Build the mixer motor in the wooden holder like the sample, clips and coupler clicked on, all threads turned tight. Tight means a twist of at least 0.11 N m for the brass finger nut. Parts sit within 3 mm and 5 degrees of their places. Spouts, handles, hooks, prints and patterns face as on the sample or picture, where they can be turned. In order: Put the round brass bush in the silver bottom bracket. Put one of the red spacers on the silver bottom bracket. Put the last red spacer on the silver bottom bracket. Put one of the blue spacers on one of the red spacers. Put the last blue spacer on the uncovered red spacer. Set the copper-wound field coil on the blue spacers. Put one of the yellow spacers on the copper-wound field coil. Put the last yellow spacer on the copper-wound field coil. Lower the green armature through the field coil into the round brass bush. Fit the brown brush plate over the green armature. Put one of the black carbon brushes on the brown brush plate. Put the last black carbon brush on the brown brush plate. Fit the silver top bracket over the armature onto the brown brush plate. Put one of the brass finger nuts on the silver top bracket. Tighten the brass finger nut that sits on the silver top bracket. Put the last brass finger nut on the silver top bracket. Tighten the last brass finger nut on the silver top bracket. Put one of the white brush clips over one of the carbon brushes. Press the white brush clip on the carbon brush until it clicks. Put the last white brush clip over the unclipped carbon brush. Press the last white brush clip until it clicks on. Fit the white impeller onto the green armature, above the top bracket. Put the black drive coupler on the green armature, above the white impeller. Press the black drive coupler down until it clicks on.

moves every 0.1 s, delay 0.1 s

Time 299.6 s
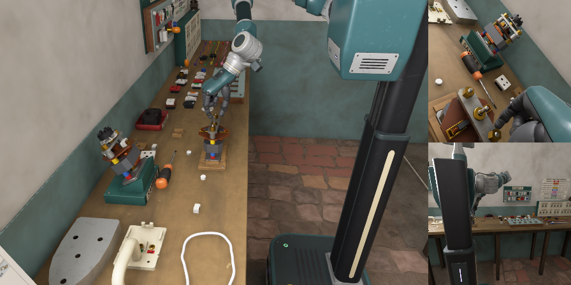C531 R499612480499600501411500455010t515529624i515565625m506543572r490540563l478539558e526519560

R500499499499467500500i500501500e505480495
R500499498499486499500t500501500i500498500m500500501r500500501e503500503
R500500498499511499500t501507498i501492498m500500497r500501498l501500498
R500500499500530499500t501513496i502487496r500500497
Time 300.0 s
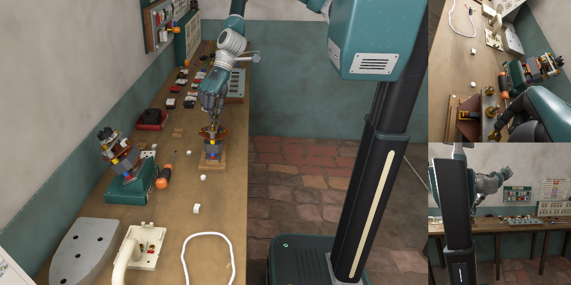C531 R499612479500600499442499418006t515532625i515563625m507544574r490540566l478539559e530512561

R500500500500542500500i502490496m500500497r500500497l501501497
R500500499500550501500t501511497m500500497r500500497e486533491
R500500499500554501500i501489497m500500497r500500497l501500498
R500500499501555500500t501512496i501488496m500500497r500500497l500500498
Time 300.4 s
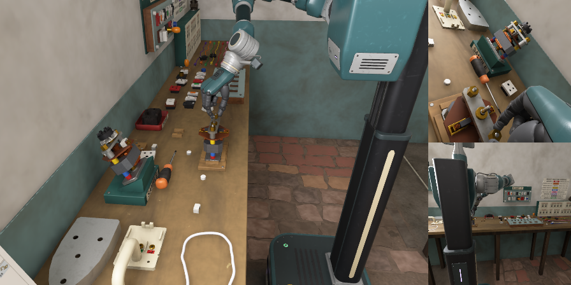C531 R499612480500600499407500463003t515534624i516560624m507544570r490540562l479540556e527528564

R500499500501556500500m500500497r500500497l500500498e474513455
R500500500501556500500t502513496i502488496m500500497l500500498e477510453
R501500500501556500500m500500497r500501497l500501498e482511456
R501499500501556499500
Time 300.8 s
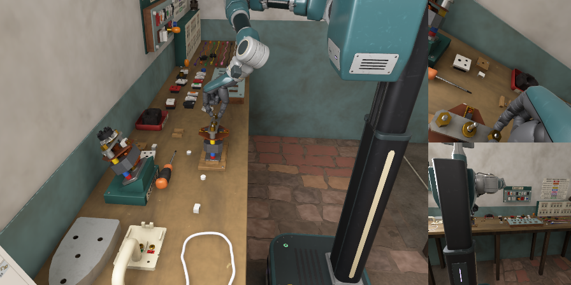C531 R498612480500600498410501543003t515534624i516559624m507544566r490540559l479540554e517535547

R501499500501549499500t501508498i501493498r500500499l500500499
R501500500501535500500t500501500i500499500m500500501r500499501l500499501
R502500500501520501500t500499500i500501500
R502500500501508501500t500499500i500502500r500500501
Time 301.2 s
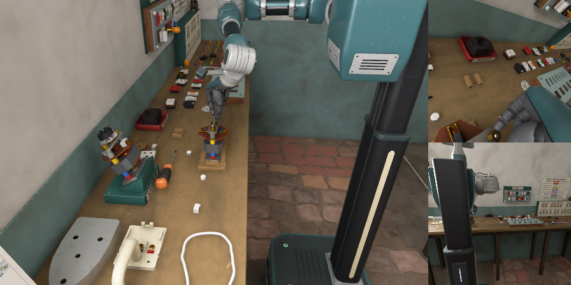C531 R498612480500600499458501591004t515533624i516560625m507544565r491540558l478540552e513542535

Rt500499500i500502500m500500501r500500501
Rt500498500i500502500
hold
Ri500500499
Rt500499500i500501500m500500502r500500502l500500502
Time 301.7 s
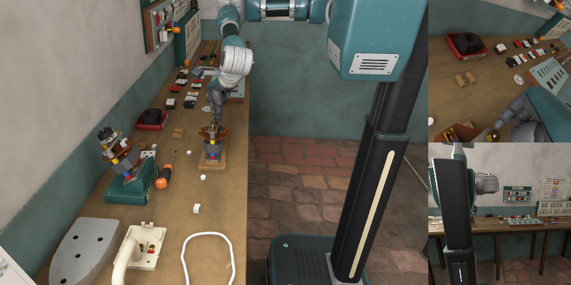C531 R499612481499600500465500594009t515529625i516562625m507544566r491540559l478540553e513543534

R500499498i499502501m499499505l500500503
Rt500499500m499500505l500500503
Ri499501500m500500505r500500502l500500503
Ri500501500m500500502e497464486
Rm500500502r500500502e497464486
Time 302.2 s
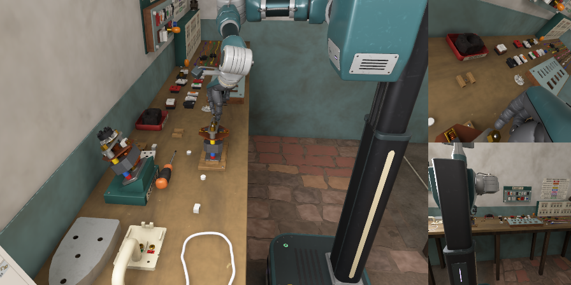C531 R498612480499600500465500594011t515529625i515565626m506543572r491540562l478540557e513543534

Rr500500502l501500501
hold
R501500498500498500500m500500501r500500502
R500500498500480500500l500499501
R500500499500458500500r499500502e504468513
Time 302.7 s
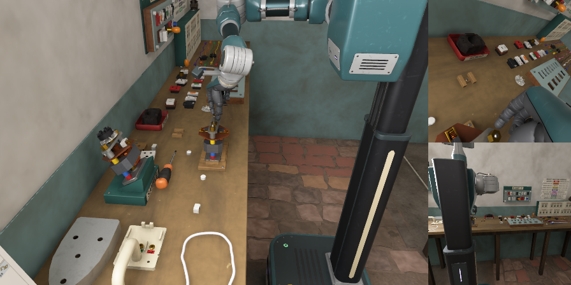C531 R498612480499600499460500592011t515529624i515566626m506543574r491540565l479540559e513543534

R501499500501447500500
R502498500501444500500
R501499499500444500500
R501500499500445500500
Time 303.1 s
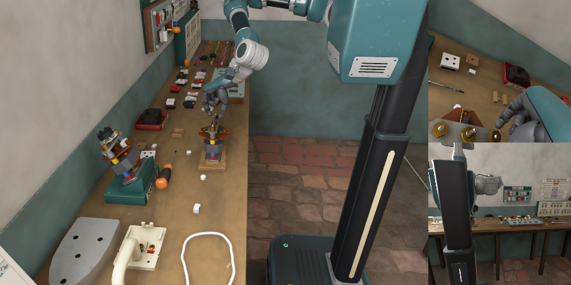C531 R498612480499600500407499537011t515528624i515566626m506543574r490540566l479539560e516530543

R501500499500445500500
R501500498500444500500t500501500i500499500
R501500498500445500500t500505499i500495499m500500499r500501499e522478529
R501500499499447500500t500502500i500498500m500501500r500501500
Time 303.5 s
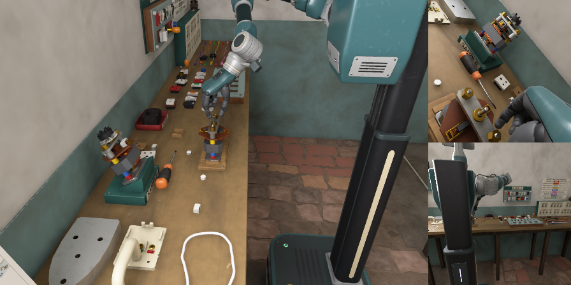C531 R499612480499600500410500456010t515529624i515565626m506543574r490540566l478539560e526524560

R500500499499459500500t500505500i500495500
R499500499499474499500m500500501e502480493
R500499498499499499500t500501500i500498500
R500500499499523500500t501506498i501494498m500500499r500500499l500500499
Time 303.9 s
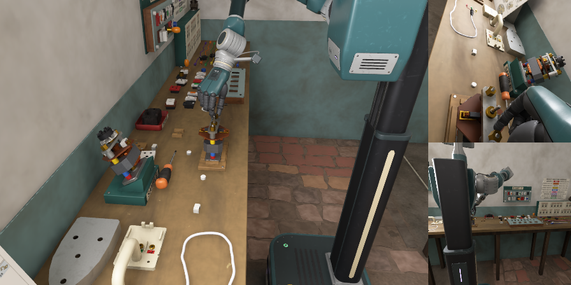C531 R499612479500600500443499418006t515532625i515561626m506544574r490541566l478539560e529512561

R501500500500537500500t502513496i502490496m500500497r500500497l501500497
R500500500500546500500t502514495i502488495
R500500499500552500500t501510497i502489496m500500497r500500497l501501497e481526479
R500499499501555500500t501511497i502488496m500500497r500500497l501501497
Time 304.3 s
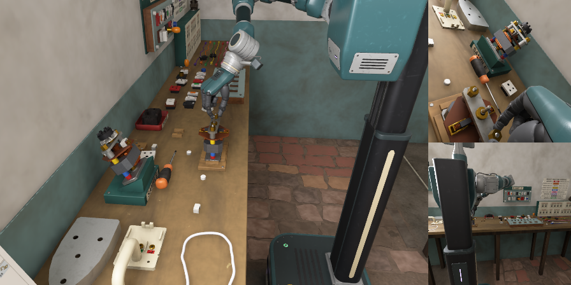C531 R499612480500600499407500463003t515534624i516560625m507544572r490540563l479539557e529528566

R500499499501556500500m500500497e473515457
R500499499501556500500t501513496i502487496m500500497r500500497l500500498e475512452
R501499499501556500500i501488496m500500497l500500498
R501500499501556500500m500500497r500501497l500500498
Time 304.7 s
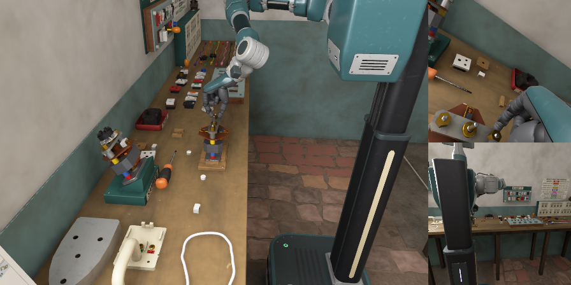C531 R498612480500600498410501543003t515533624i517559625m507544568r490540560l479540554e518535549

R501500500501554499500t501511497i501490497r500500498
R501499500501542499500t500504499i501496499m500500501r500500501l500500501
R502499500502525500500t500499500i501500500
R501500500501493501500t500499500i500501500
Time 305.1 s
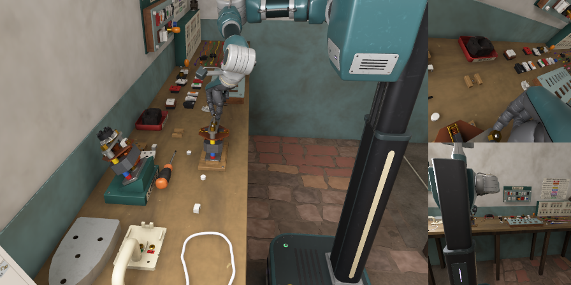C531 R498612480500600499458501591005t514532624i516559625m507544567r490540559l479540553e513544536

R501500499500462501500t500499500i500502500
R501499499500447500500t500498500i500502500e505434510
R501499499501444500500t500497500i500503500
R501498499501444500500m500500501r500500501
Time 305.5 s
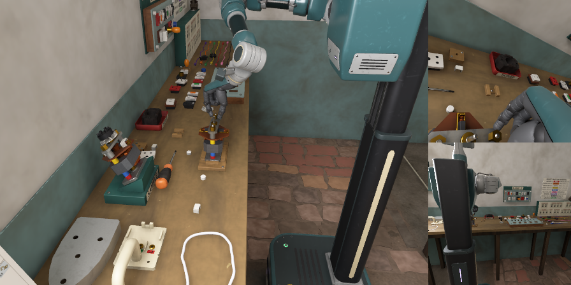C531 R498612480499600500417499556008t514530625i516562625m507544567r490540560l478540554e514532539

R501500499500444500500m500500502l500500501
R501500500500445500500i499502500m500499503r500500502l501499502e525491549
R501500499500445500500t500501500i499500500m500499503r500500503l501499503
R501499498500446500500i499500500m500499503r500501503
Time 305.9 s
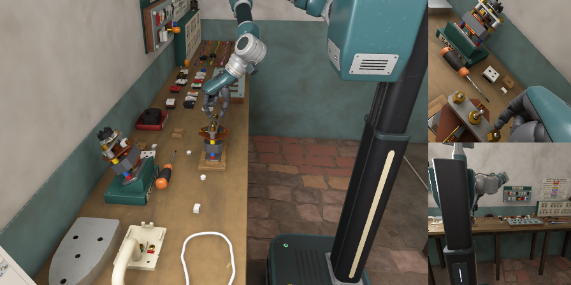C531 R499612480499600500403500476011t514528624i516564625m507543570r490540561l479539555e522521554

R500499498499448500500t501502500m499500504r500500504l500500504
R500499498499459500500t500506500i500496500e509476501
R499499498499473499500e503482496
R500499497499496499500t500504500i500495500e503511511
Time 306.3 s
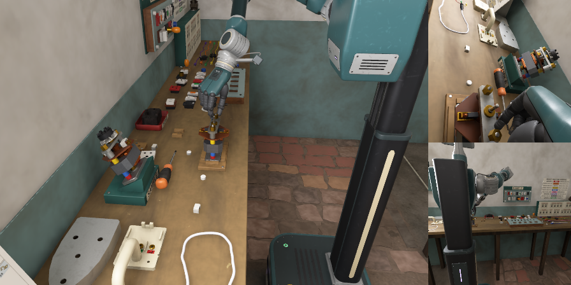C531 R499612480499600500439499420006t515532625i515562625m506543574r490540566l479539560e529512561

R500500498499521500500t501504499i501496499m500501500
R501500500499536500500t502511496i501493497m500500497r500500497l500500498e500542517
R500500500500545500500t502515495i502488495l501500497
R499500499501552500500t501512496i502487495m500500497r500500497
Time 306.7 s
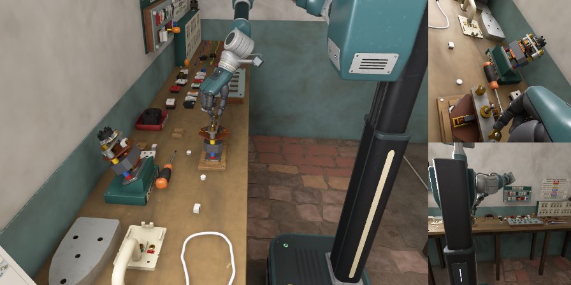C531 R499612480500600499417499444003t515534624i516561625m506544573r490540564l479539559e530522566

R500499499500555500500t501512496i502486495m500500497r500500497l501501497e476522467
R500499499500556500500i502487496m500500497r500500497
R500500499501557500500m500500497r500500497l500500498e475515454
R501499499501557500500t501514496m500500497r500500497l500500498
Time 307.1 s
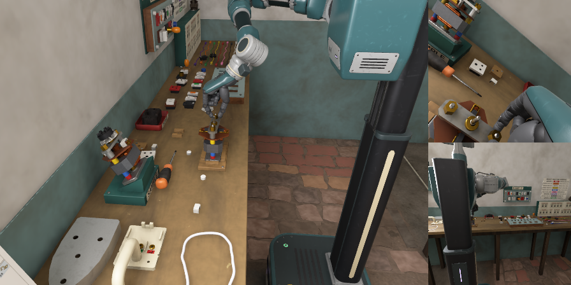C531 R498612480500600498402501521003t515533624i516559625m506544569r490540561l479540555e521533555

R501499499501556500500
R501500500501555499500t501512497i501490497m500500498r500500498l500500498
R501499500502544500500t501505499i501496499m501500500r499500500l501500500
R501499499502528500500t500500499i500501500m500500501r500500501l500500501
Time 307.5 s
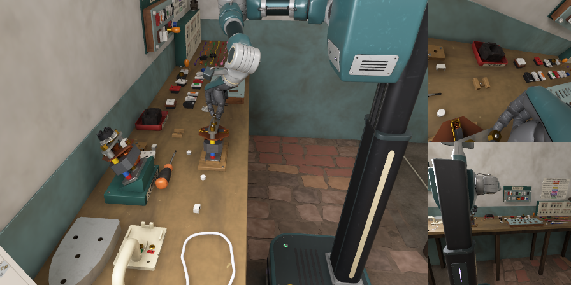C531 R498612480500600499448501585004t514533624i516559625m506544567r491540558l479540553e514541538

R501500499501514501500t500499500
R501500500500505501500t500499500i499501500
R501500500500501500500t501498500i500502500
R501500499t501498500i500503500
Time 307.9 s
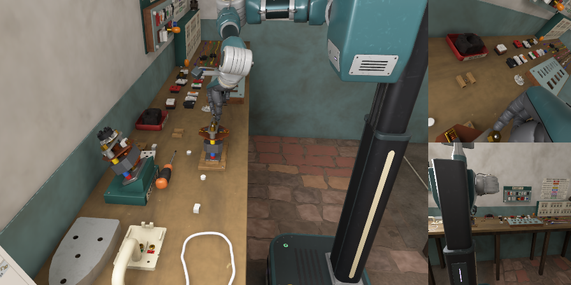C531 R498612480499600500465500594007t514530625i516561625m506544568r491540559l479540554e513545534

Rt501498499e498481495
R501500499500498500500m500500501r500500501
R500499499500482500500t500499500i499502500m500500502r500500503l501499502e500458495
R501500499500460500500m500500502r500501503l501499503
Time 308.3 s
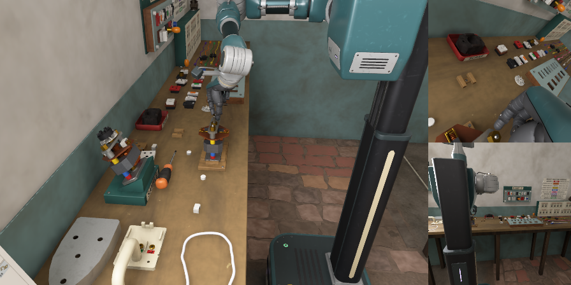C531 R498613480499600500461500592010t515528624i516563625m506544568r491540560l479540554e512540533

R501498499501448500500m500500502r499501503
R502499500500445500500i500501500m500500502r499500503l500500502
R501499500500444500500m500500502l500500502
R501499499500444500500m500500502r500500502
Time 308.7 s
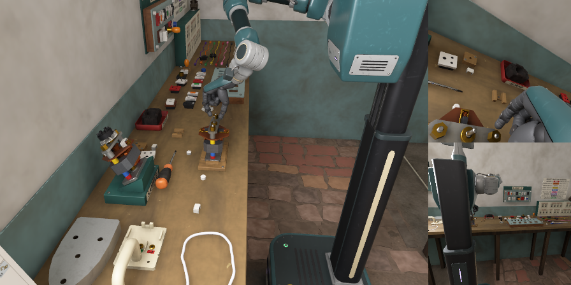C531 R498612480499600500408500540012t515528624i515565625m506544571r490540564l479539558e515526540

R501500498500445500500m500500502l500500502
R501500498500445500500t500502500i499499500m500500503r500500501e526494546
R501499499500446500500t500504499i500497499m500500502
R501499499499448500500t500501500i500499500
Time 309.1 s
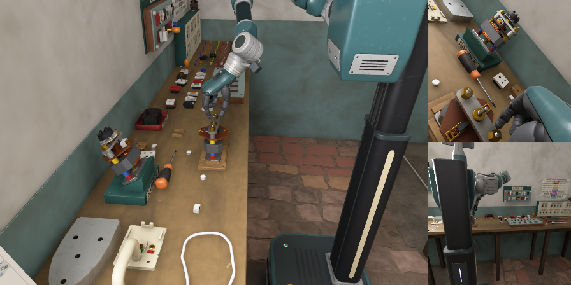C531 R499612480500600501409500459011t515529624i515565625m506543574r490540566l479539560e525520558

R500499498499457500500t500504500i500496500e510476504
R499499498499470500500i500502500e503482495
R499499498499493500500t500504500i500502500e503507508
R500500499499519499500t500501500i500498500
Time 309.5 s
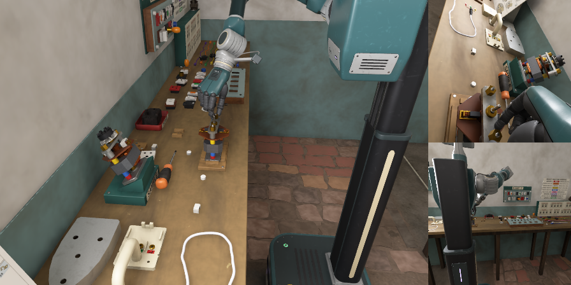C531 R499612480499600500443499418007t515532624i515564625m506544574r490540566l479539560e529511560

R501500500499535499500t501506498i501492499m500500499r500500499l500500499
R500500500500544500500t502510497i502488497m500500497r500500497l501500497e492535500
R500500499501551500500t502512496i502486496
R500500497501555501500m500500497r500500497l501501497
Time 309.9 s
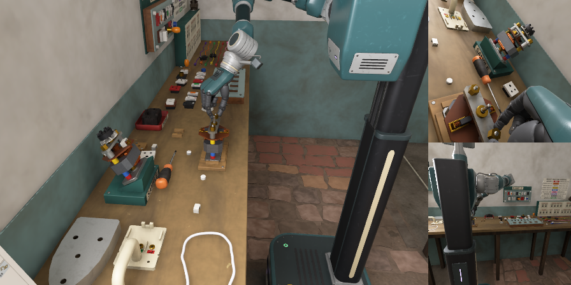C531 R499612480501600499409500459003t515534624i516561625m506544572r490540564l479539558e529526566

R501500498501556501500t501512496m500500497r500500497l501501497
R501499499501556500500t503513496m500500497e475514455
R501499499501556500500m500500497r500500497l500500498e478510453
R501499499501556500500m500500497l500500498
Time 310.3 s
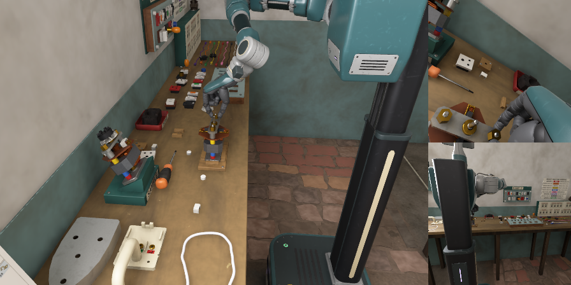C531 R499612480500600499408501539002t514534624i516559625m507544569r490540561l479540555e518535550

R501500500501556500500t503512497i501490497
R501500500501546500500t501505499i500496499m500500499
R501500499501530500500t500500499i500501500m500500502r500500501l500500501
R501500499501499501500t500499500
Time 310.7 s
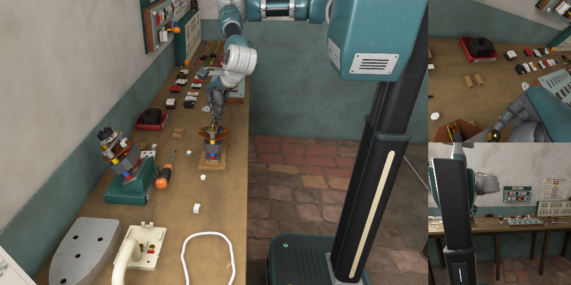C531 R499612480500600499457501590004t513533624i516559625m507544566r490540559l479540553e513543536

R500500499501467501500t501499500i500502500
R500499500501449500500t500498500i500502500e504440510
R501499500500444500500i500503500e510445520
R501498499500444500500i500502500
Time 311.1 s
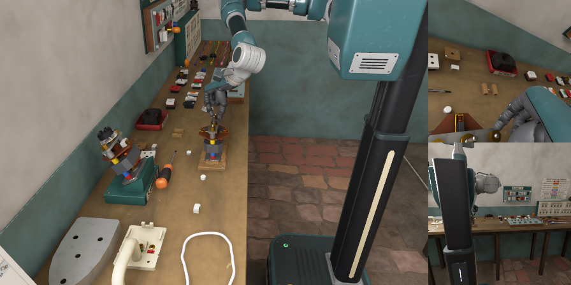C531 R498612480499600500420499559009t514529624i516562625m507544569r490540560l478540554e514533538

R501500499500444500500r500500501l501500501
R500499499500444500500t501499500i500501500m500500502r500500502l500500502
R502499498501444500500i499501501m499500506r500500506l500499505
R502499498500445500500r500501504
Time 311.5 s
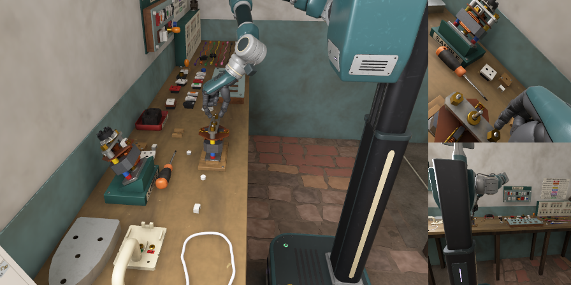C531 R498612480499600500402499481009t514530624i516564625m507544570r490540562l478540556e522523554

R501499498500447500500t501500501i499500500m500500503r500501503
R500499499499456500500t501504501i501494500r500500501e510476504
R500498498499469499500e504481497
R500499498499490499500t500503500i500497500e503505508
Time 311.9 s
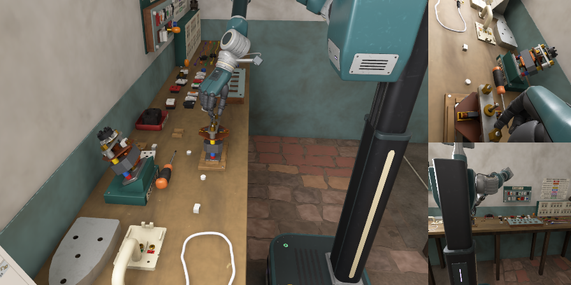C531 R499612480499600500438500422007t515531625i516562626m506544574r490540566l478539559e529513561

R500500498499516500500t500504499i500495498
R501500500499533500500t500504499i500498499e502542519
R500500501500543500500
R500500499501550500500t501505499i501493498
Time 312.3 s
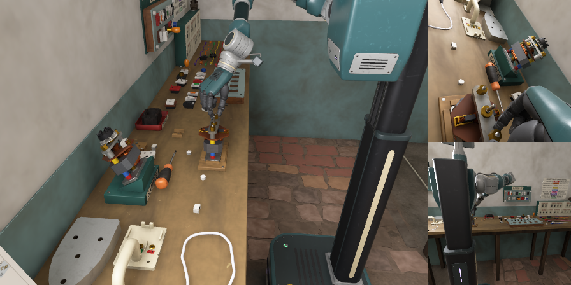C531 R499612480500600499419499441004t515534624i515561626m506544574r490540566l478539559e530523566

R500500499501555500500t501509497i502487496m500500497r500500497l501501498e476524471
R500500499501556501500t502514495i503483494
R501500500501556500500m500500497r500500497l501501497e474511453
R501499500501556500500i502486495m500500497r500500497
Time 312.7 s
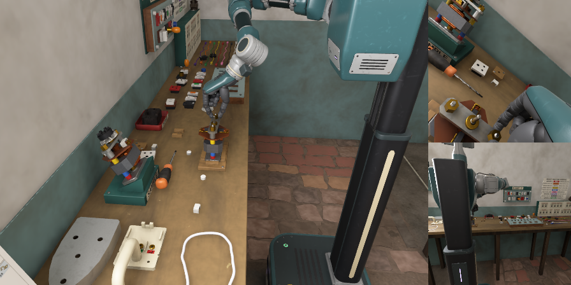C531 R498612480500600499402500517003t514534624i516559625m507544571r490540563l479540557e521534556

R501499499501556500500m500500497l500500498
R501500500501556500500l500500498
R501499500501546500500t501507498i501494498m500500499l500500499
R501499500501531500500t501500500i501500500m500500502r500500501l500500501
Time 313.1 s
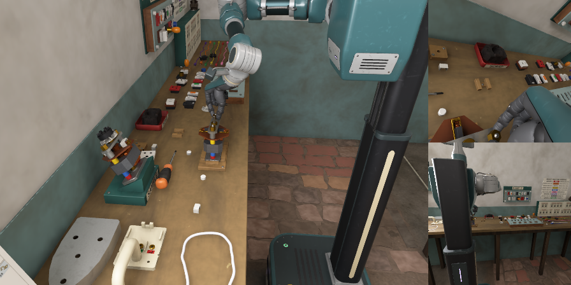C531 R498613480499600499445501584003t515533624i516558625m507544568r490540561l479540555e514542539

R501499500501517500500t500499500i500501500m500500502
R501500500501507500500t500499500i500502500
R501500499t500499500i500502500
Rt500498500i500504500
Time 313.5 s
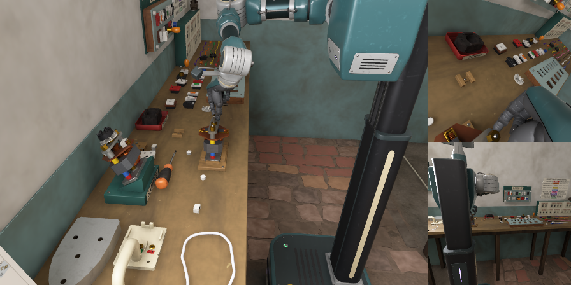C531 R499612481499600500465500594007t514531625i516560625m507544570r491540562l479540556e513546535

Rt500497500
Ri499503500
Ri499502500m500500502r500500502l500500502
R501499499500491501500e499484500
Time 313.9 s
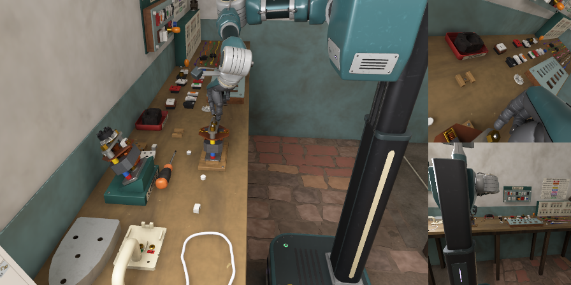C531 R499612481499600500465500594011t514528625i516564625m507544570r491540562l479540556e513546534

R500500499500472501500t501500500m500500502r500500502e499461502
R501500499500458500500m500500502r500500502l500500501e503458510
R501500499501453499500l500500501
R502500499501451500500r500500502e511487531
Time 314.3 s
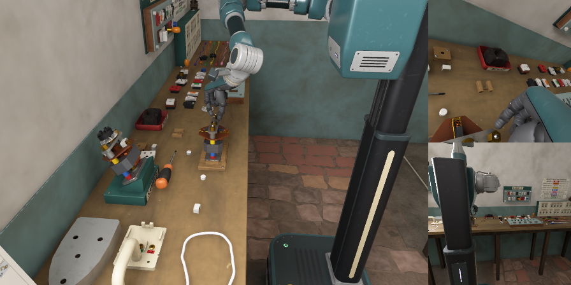C531 R499613480499600500428500569012t515528624i515565625m507544573r491540565l478540558e513533536

R500498499500451500500
R501500499500452500500l501499501
R501500498500452500500
R501499498500451500500e525491541
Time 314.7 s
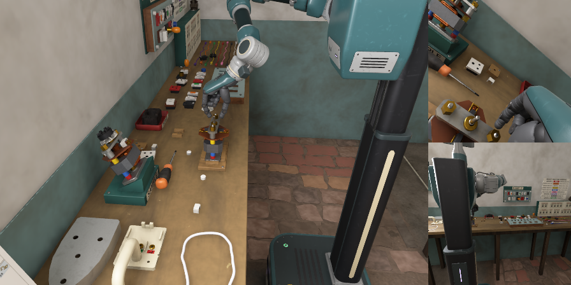C531 R498613480499600500400499504012t515528625i515565625m507544574r491540566l479539559e519527550

R501499498500451500500e527500543
R501499499499452500500t500503499i500497499
R500500498499452500500t501508498i501493498m500500499r499500498l500500499
R500500498499459500500t500505500i500496500m499500501r499500500l500501500
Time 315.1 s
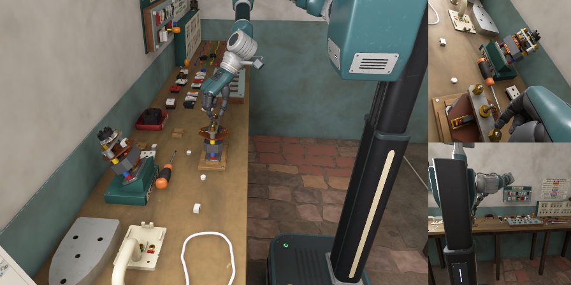C531 R499612480499600500423499436010t515529624i515564625m507544574r491540566l479539560e529523565

R499499498499476499500i500502501
R499499498499498499500t500499500i500501500m500500501e502501504
R501500499500520499500t500505498i500495498m500500498r500500498l500500499
R501500501500534499500t501512496i501489496m500500497r500500497l500500497
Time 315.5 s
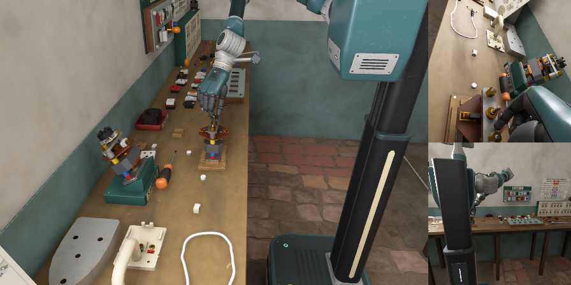C531 R499612479500600499440499420008t515531624i516562625m506544574r490540566l479540560e530515563

R500499500500542500500t501512497i501490497m500500497
R499500499501550501500t501510497i502489496m500500497r500500497l501501497e484530486
R500500499501554501500m500500497r500500497
R500499499500556500500t501510497i502489497m500500497l501501498e473514458
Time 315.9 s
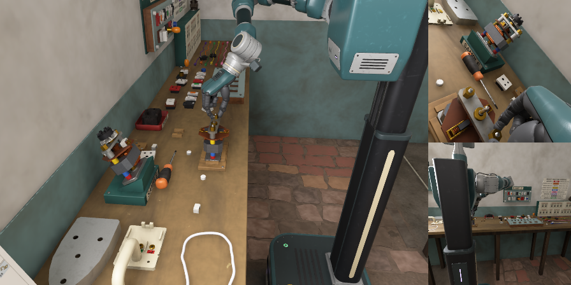C531 R499613480500600499403500474003t515534623i516560624m506544571r490540562l479540556e527531565

R500499500500556500500t501511497m500500497r500500497l500500498
R500499500501556500500m500500497l500500498
R501500500502556499500e481509453
R501500500502556499500t501512496m500500497r500501498l500501498
